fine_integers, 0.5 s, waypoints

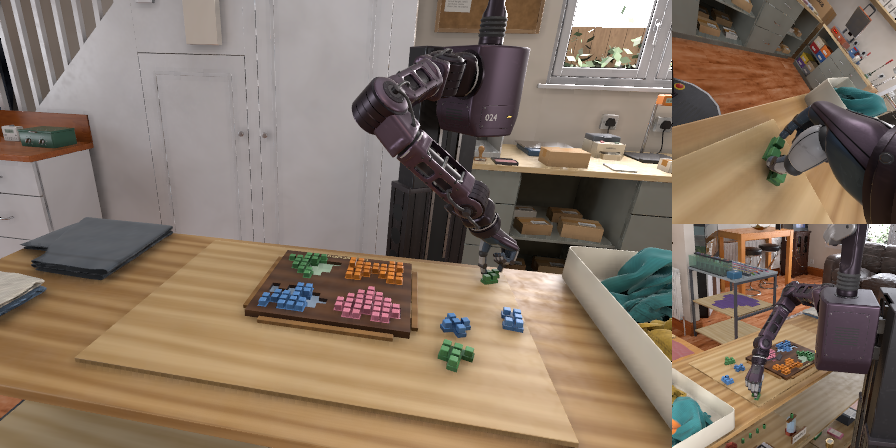R 335 -167 33, 0 0 -100, 14 99 0, 18, tips 13 19 105, 13 60 106, 5 37 62, -8 33 55, -18 32 50. Base. Camera 913 -838 444, -84 40 -36, 41 91 3
33529,-16658,3254,-2197,-31306,-9,1756,1281,1857,10500,1315,6050,10574,544,3696,6199,-845,3330,5534,-1773,3249,4981,0,0,0

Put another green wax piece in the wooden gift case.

33511,-16689,3051,-2135,-31326,28,75,1363,3241,10143,1395,4633,10197,550,3705,5742,-839,3361,5142,-1684,3294,4650,14,22,1
